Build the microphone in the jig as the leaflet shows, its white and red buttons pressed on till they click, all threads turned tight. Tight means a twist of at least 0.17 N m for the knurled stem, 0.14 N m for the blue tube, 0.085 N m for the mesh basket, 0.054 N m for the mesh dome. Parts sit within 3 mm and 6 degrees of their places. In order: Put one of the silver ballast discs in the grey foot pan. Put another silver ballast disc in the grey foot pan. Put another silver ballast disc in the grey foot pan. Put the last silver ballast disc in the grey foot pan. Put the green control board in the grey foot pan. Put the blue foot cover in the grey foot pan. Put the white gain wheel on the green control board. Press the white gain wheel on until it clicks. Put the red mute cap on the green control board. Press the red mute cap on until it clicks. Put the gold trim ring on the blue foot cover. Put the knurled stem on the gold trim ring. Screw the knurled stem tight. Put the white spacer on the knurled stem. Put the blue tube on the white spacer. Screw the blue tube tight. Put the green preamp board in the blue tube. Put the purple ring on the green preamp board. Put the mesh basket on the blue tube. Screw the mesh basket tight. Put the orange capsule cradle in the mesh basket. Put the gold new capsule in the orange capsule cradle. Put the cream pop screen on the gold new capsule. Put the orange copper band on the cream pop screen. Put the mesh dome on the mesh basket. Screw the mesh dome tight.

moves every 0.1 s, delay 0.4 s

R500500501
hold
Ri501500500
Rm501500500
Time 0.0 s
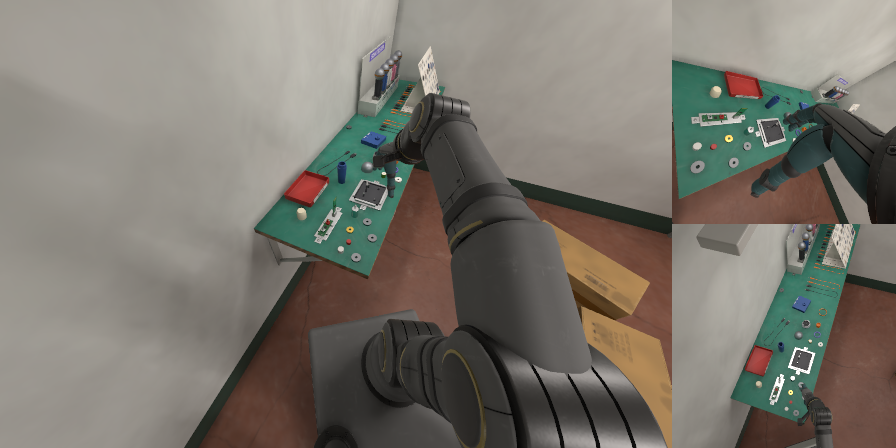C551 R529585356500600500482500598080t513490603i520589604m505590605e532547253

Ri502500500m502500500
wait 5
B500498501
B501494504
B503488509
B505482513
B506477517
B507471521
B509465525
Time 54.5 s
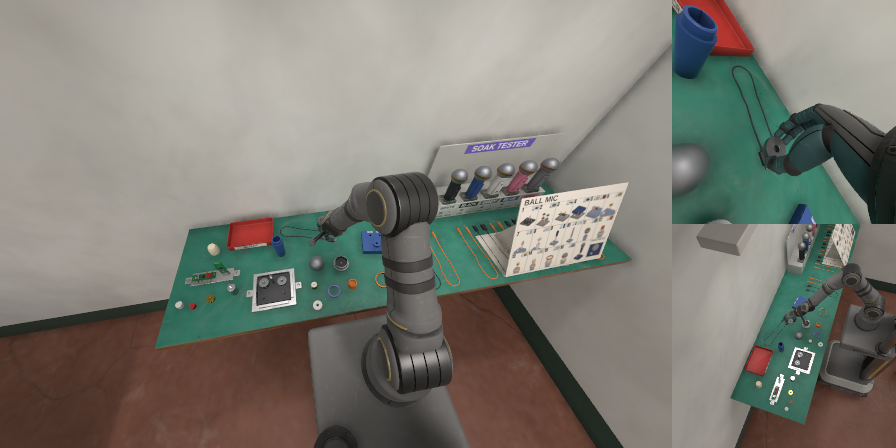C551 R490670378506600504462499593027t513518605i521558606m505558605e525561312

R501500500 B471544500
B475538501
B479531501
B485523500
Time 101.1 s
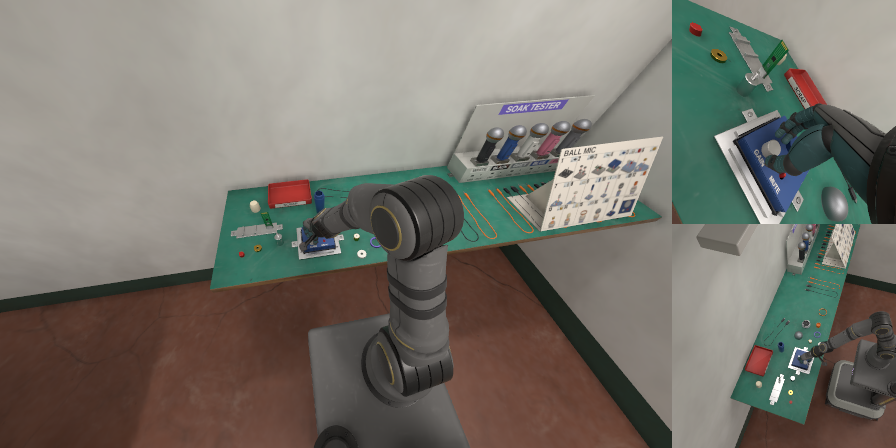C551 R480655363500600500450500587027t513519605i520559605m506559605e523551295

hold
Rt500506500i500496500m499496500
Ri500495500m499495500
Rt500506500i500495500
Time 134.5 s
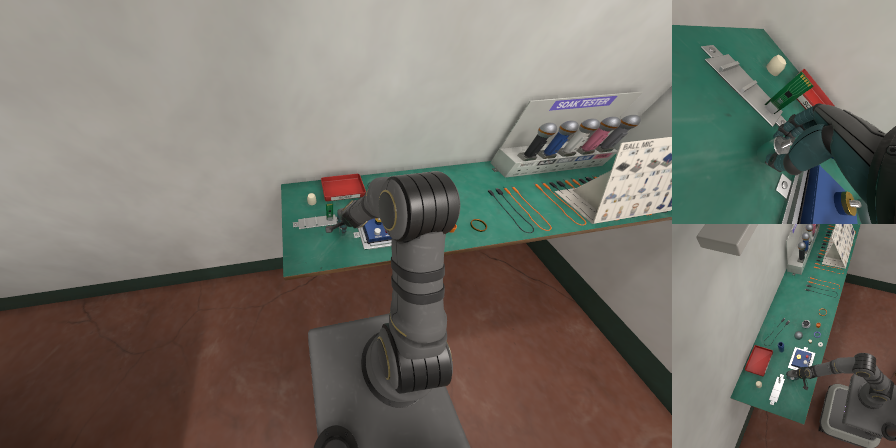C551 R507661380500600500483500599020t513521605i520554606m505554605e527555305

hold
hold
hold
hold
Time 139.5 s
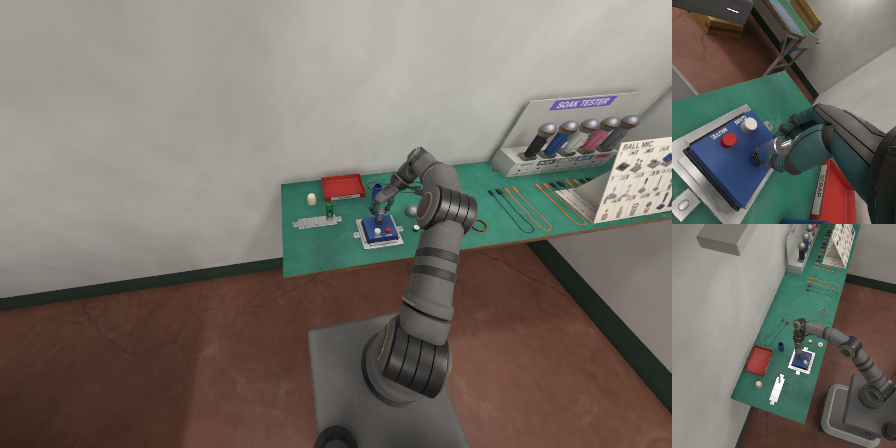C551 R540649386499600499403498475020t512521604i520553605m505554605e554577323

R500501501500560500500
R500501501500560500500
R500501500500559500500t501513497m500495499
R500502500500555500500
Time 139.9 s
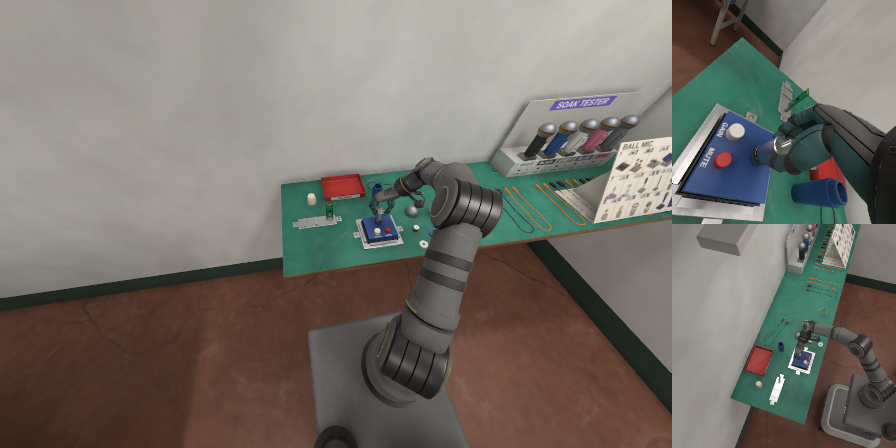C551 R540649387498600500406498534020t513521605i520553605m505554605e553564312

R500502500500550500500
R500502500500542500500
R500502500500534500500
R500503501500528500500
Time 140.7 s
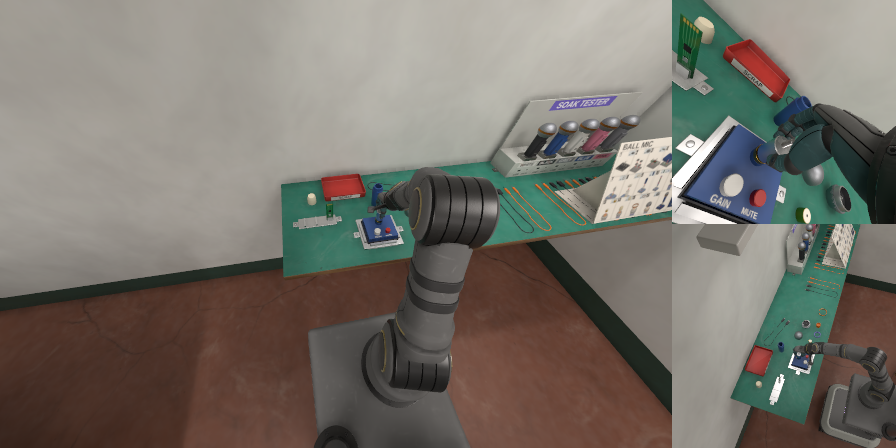C551 R540649387499600502507498600020t512522604i520554605m506555606e531552300

R500502501499525499500
R500502501499529499500
R500502501499534499500
R500501501500542499500
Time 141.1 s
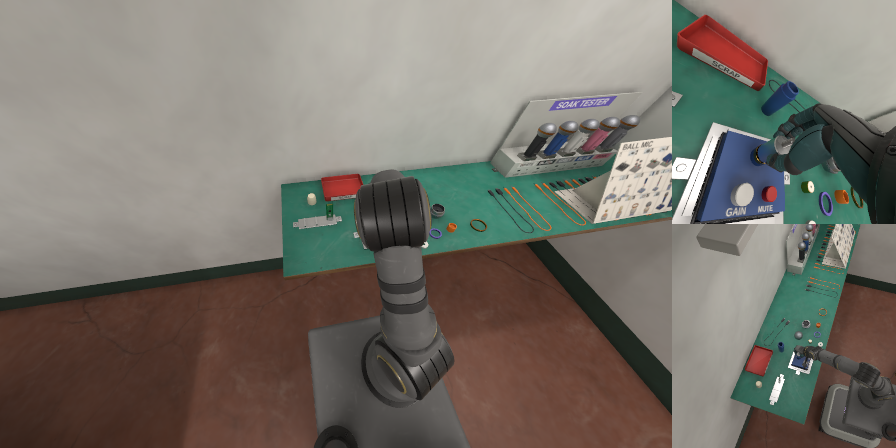C551 R541649387499600502538498593020t512522604i521554605m506555606e511557301

R500501501500549499500
R500501501499555499500
R500502500499558499500e495558529
R500502500499560499500
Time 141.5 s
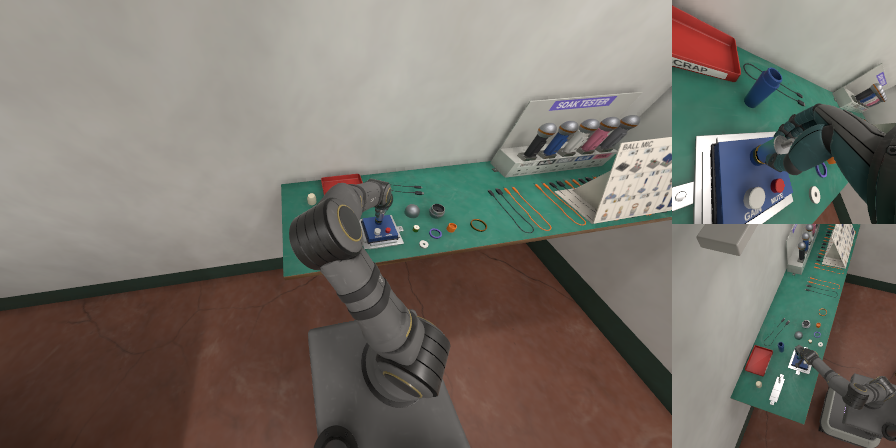C551 R541649387499600502571499571020t513521604i520554605m506554606e490574302

R500502500499559499500
R500502500498554499500
R500501500498546500500
R500501500498536500500
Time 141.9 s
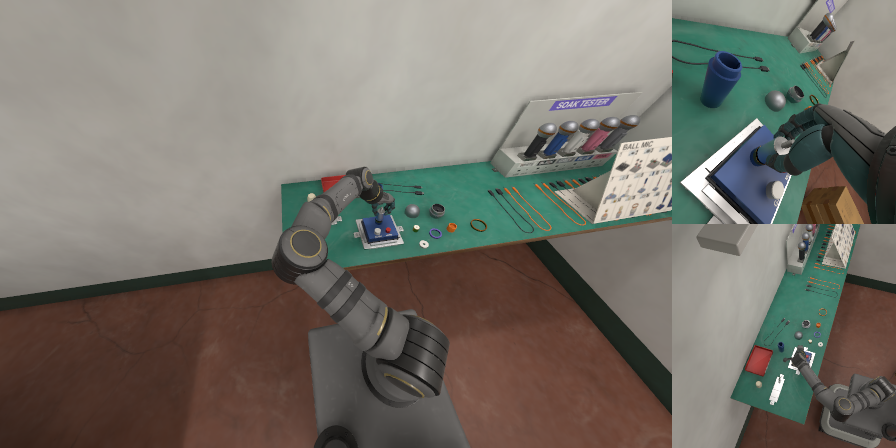C551 R541649387501600503600499509020t512521604i520554605m505554606e485595311

R500501500499526500500
R500501500499515500500
hold
Rt505513497m500494497
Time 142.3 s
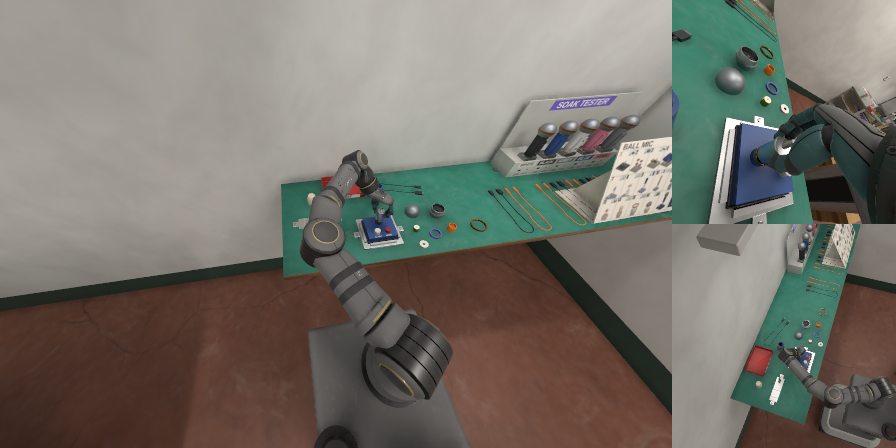C551 R541649387502600501584499446020t512521604i520554605m505554606e498600324

hold
hold
Rt502506499i500497499m500497499
R500501500499498500500t499500500i500499500m500500501
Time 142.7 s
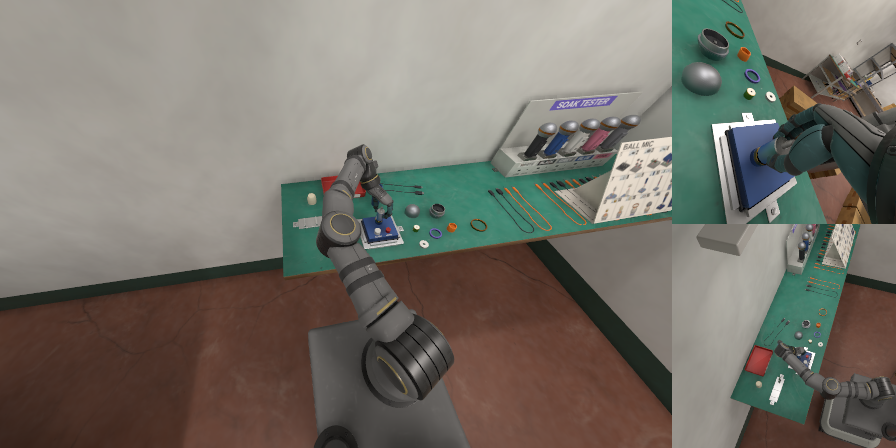C551 R541649387502600500572499431020t512521604i520554605m505554606e502601326

R500500500499492501500t500499500i500501500m500501500
R500499500499484502500t500498500i500502500m500502500e485499491
R500499500500472502500t500498500i500503500m500502500
R500499500500461501500t500497500i500503500m500503500
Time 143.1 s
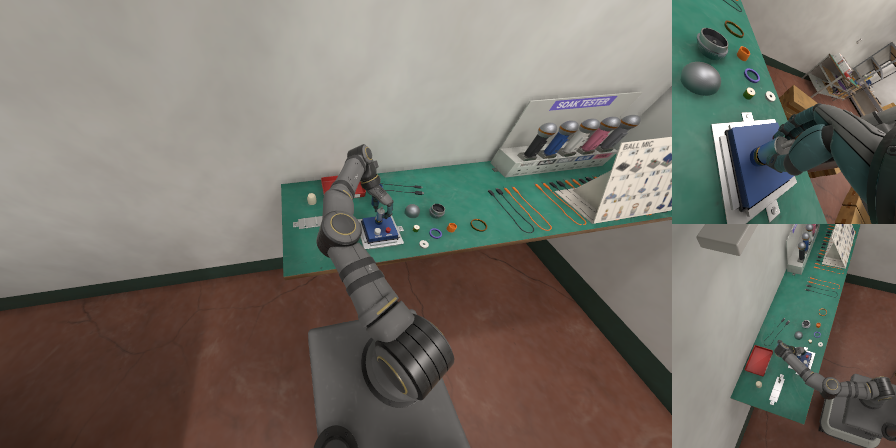C551 R541649387502600500573499431021t512520604i520554605m505555606e502601326

R499500500500451500500t500495500i500507500m500507500
R500500500500444500500t501497500m500506499e466481461
R500500500500440499500t501499500
R500499500500439499500
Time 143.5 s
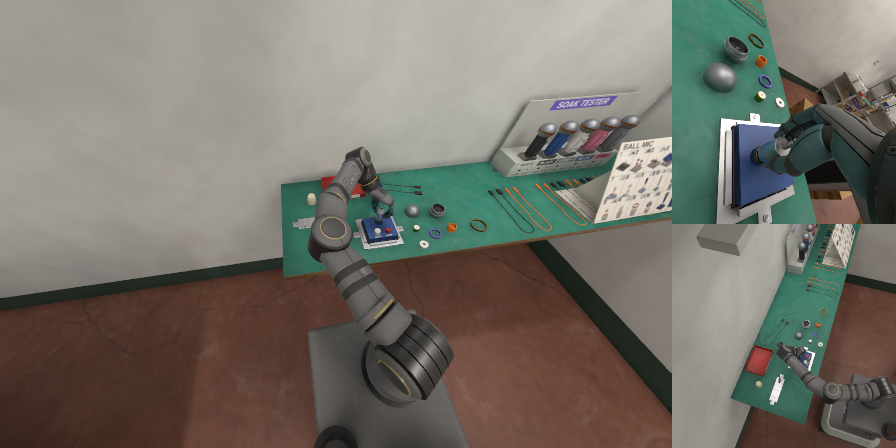C551 R541649387499600501591501458027t512518605i520557605m505558606e493599320

R500499500500440499500
R500500500500442500500
R500501500501449500500
R501500500501457500500
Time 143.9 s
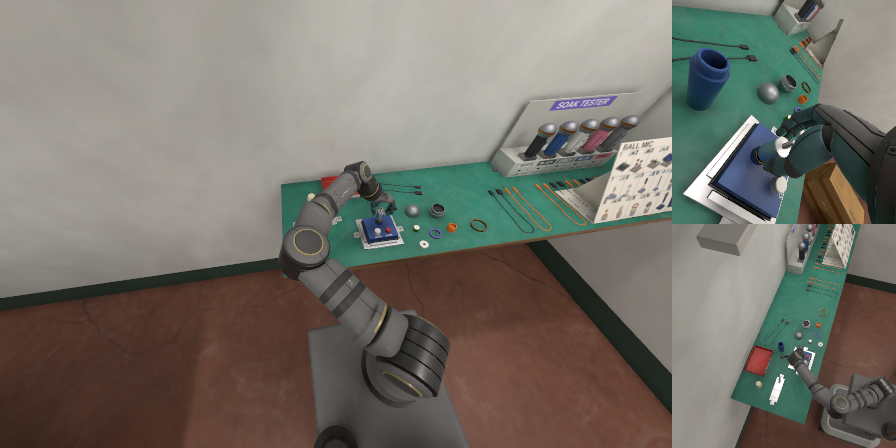C551 R541649387499600500595501530035t512515605i520563605m506563605e484589306

R501499501501465499500
R500498501501469499500
R500498501501472500500
R500498501500474500500
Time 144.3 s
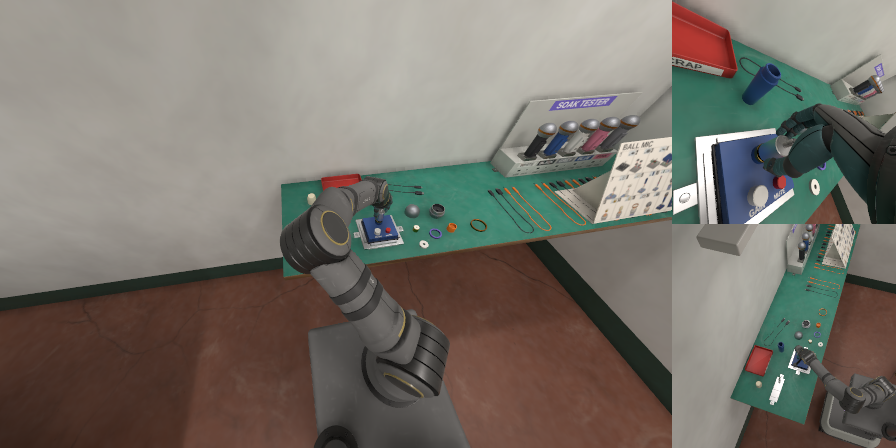C551 R540650387499600499556501583035t512515605i520563605m506563605e499565302

R500498501500474500500
R499498500500472500500e544494500
R500498501500469501500
R500499500500465501500
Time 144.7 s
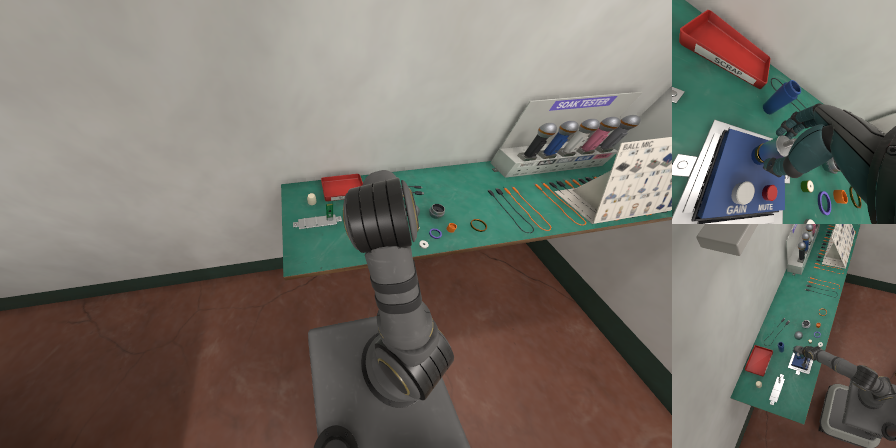C551 R540649387500600500522500597035t512515605i520563605m506563605e520554301

R500499501500458501500
R500499500500451501500
R500500500500444500500
R501501500500440500500
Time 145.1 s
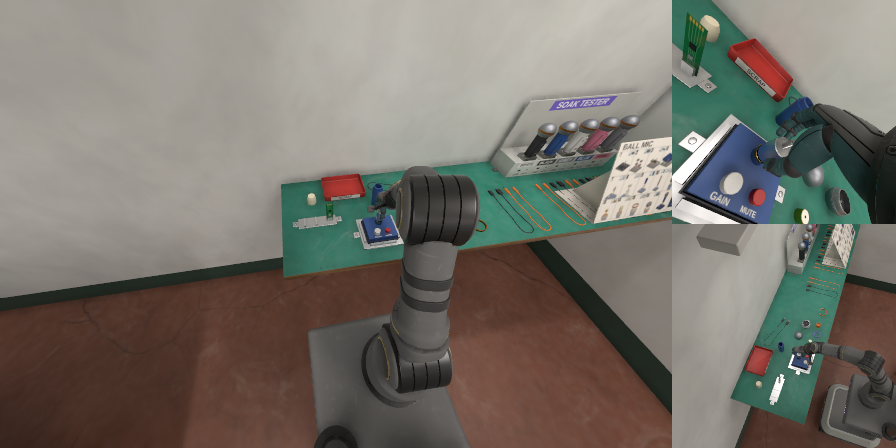C551 R540649387500600500484500599035t512515605i520563605m506563605e535553302

R501501499500439500500
R501501499500440501500
R501500498500445501500
R501500499499452500500
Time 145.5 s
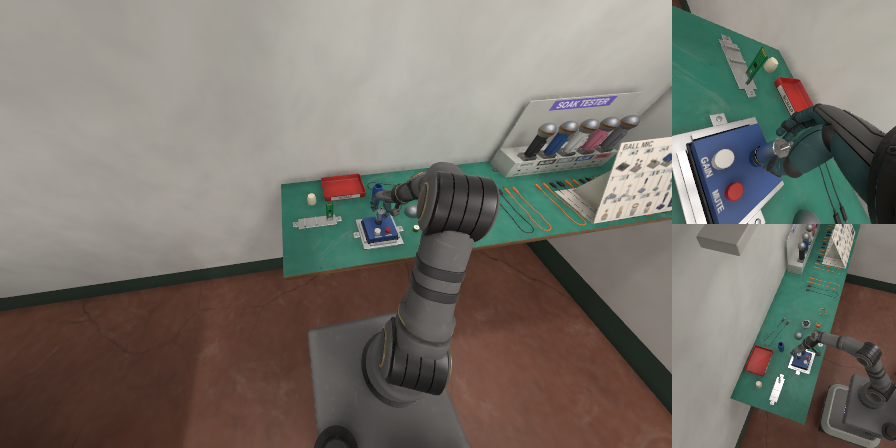C551 R540649387501600500425500566035t512515605i520563605m506563605e544559309

R501500499499463500500
R500500500499473500500
R500500500500485500500
hold
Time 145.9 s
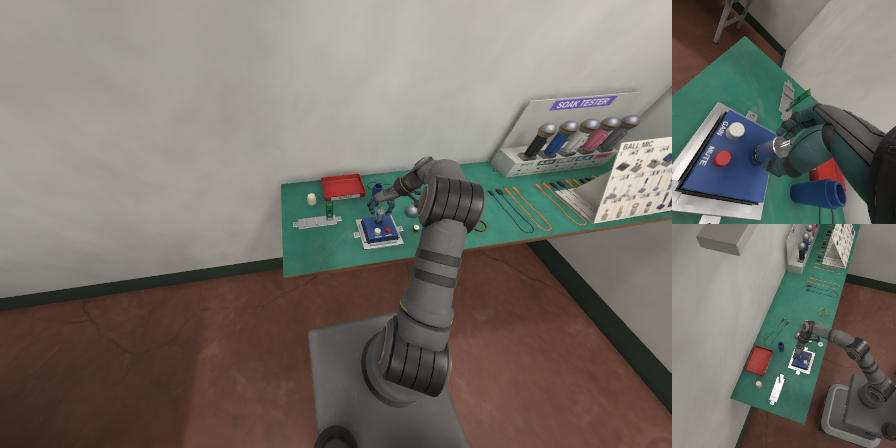C551 R540649386500600501400500500035t512515605i520563605m506563605e549571320

hold
hold
Rt500506500i500495500m500495500
R500500499500500500500
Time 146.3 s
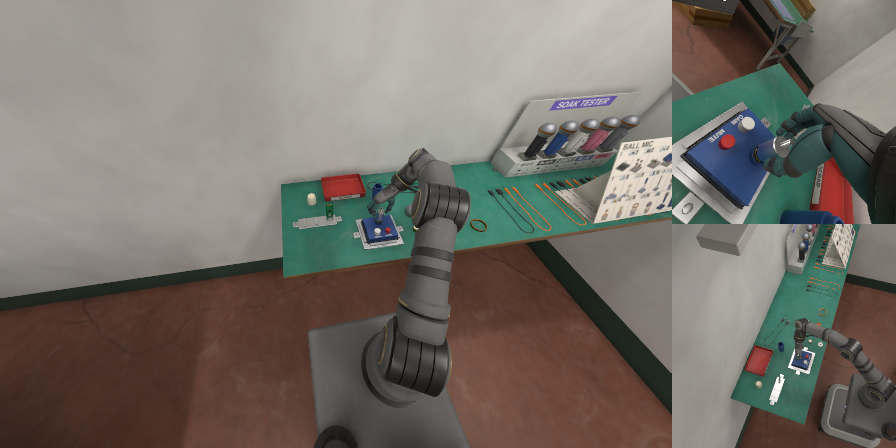C551 R540649386500600500403500475035t512515605i520563605m506563605e549577324

R500500499500499500500t500506500i500495500m500495500
Rt500505500i500495500m500495500
Rt501500500i500495500m500495500
R499499500500501500500t500499500i500495500m500495500
R499499500500507500500t500502500i500499500m500499500
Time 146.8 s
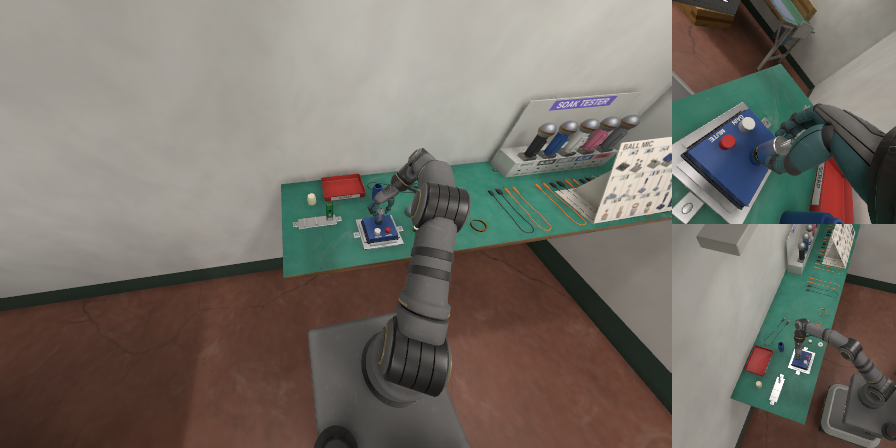C551 R540649386500600500403500475026t512520605i520558605m505559605e549576324

R500500500500516500500t501509498i500498499m500498499e497488492
R501500500500528500500t501515496i499497498m500497498
R500500501500538500500t502517495i499494498m500494497
R499499501500547500500t502515496
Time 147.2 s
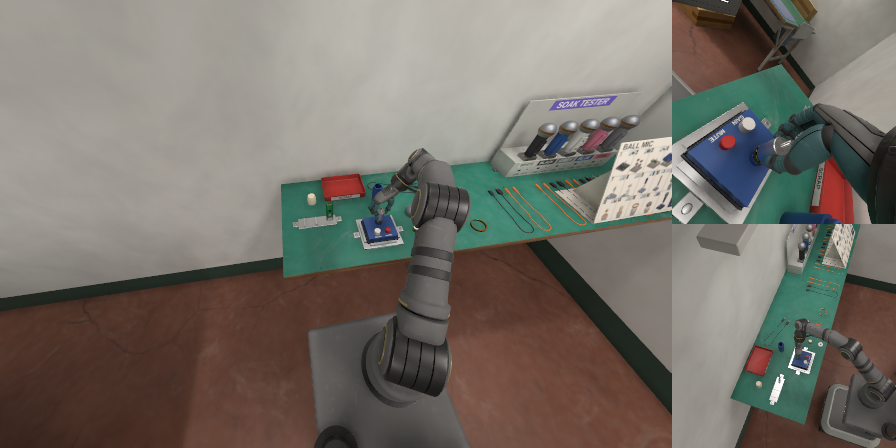C551 R540649386500600500403500477023t512519605i520554606m506555606e549576323

R499499501500553500500i499493498
R499499501500558500500
R500499501500559500500
R500499500500559500500
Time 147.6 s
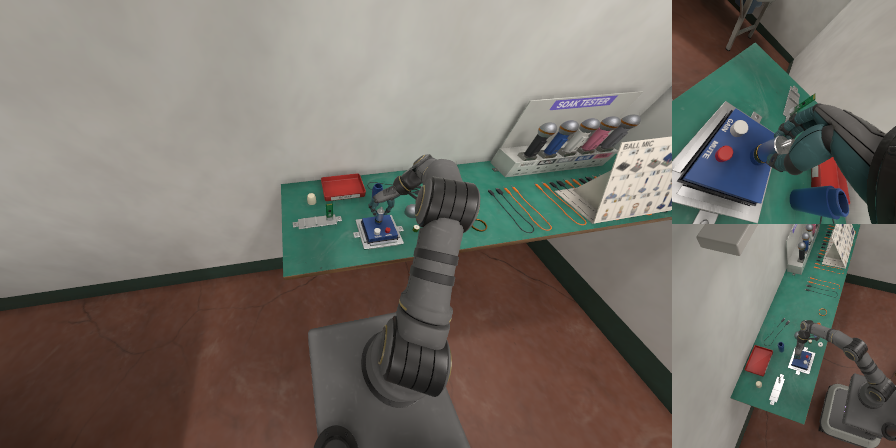C551 R540649386500600500402500522020t512522604i520555605m506555605e547567317

R500500500500557500500
R500500500500552500500
R500500501500546499500
R500500501500539499500
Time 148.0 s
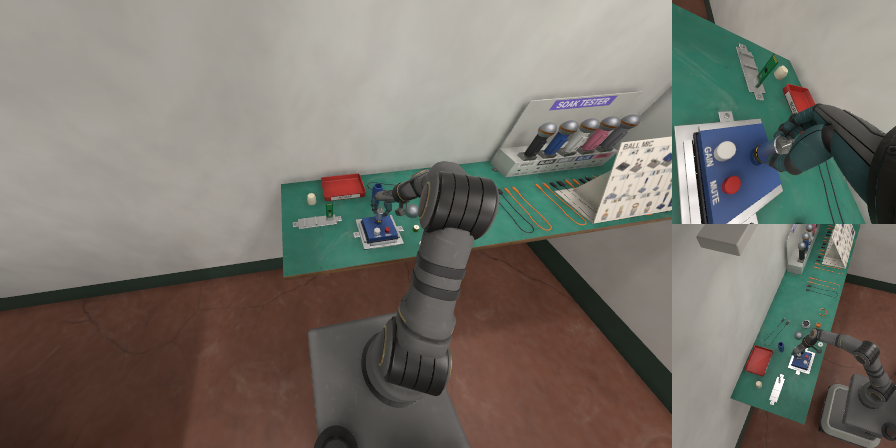C551 R540649387500600499443500582020t512522604i520554605m506555605e542556306

R500500501500533499500
R501501501500529500500
R501501501500526499500
R501500501500526499500t504514497m499493498e439522502
